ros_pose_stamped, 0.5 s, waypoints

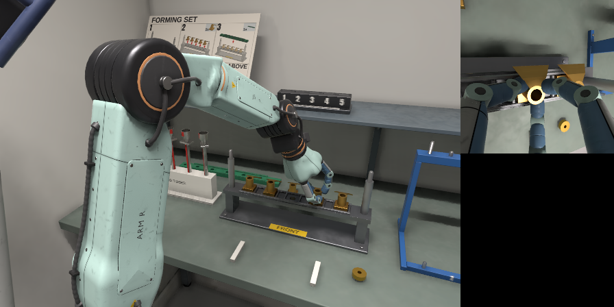R 481 -201 119, 35 -37 -86, -49 -85 17, 17, tips 0 -19 146, 11 6 146, -15 9 144. Base. Camera -235 -282 558, 82 37 -42, 40 -92 -3
pose: {position: {x: 0.4806, y: -0.2014, z: 0.1189}, orientation: {x: 0.936, y: -0.229, z: 0.225, w: 0.144}}
gripper: {position: 0.0166}
thumb: {thumb_x: 0.0000, thumb_y: -0.0190, thumb_z: 0.1460}
index: {index_x: 0.0112, index_y: 0.0065, index_z: 0.1457}
middle: {middle_x: -0.0146, middle_y: 0.0087, middle_z: 0.1444}
base: {forward: 0.0000, left: 0.0000, turn_left: 0.000}

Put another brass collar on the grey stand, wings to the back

pose: {position: {x: 0.4804, y: -0.2012, z: 0.1194}, orientation: {x: 0.935, y: -0.228, z: 0.230, w: 0.147}}
gripper: {position: 0.0453}
thumb: {thumb_x: 0.0000, thumb_y: -0.0353, thumb_z: 0.1463}
index: {index_x: 0.0296, index_y: 0.0171, index_z: 0.1467}
middle: {middle_x: -0.0298, middle_y: 0.0171, middle_z: 0.1461}
base: {forward: -0.0004, left: -0.0001, turn_left: 0.000}
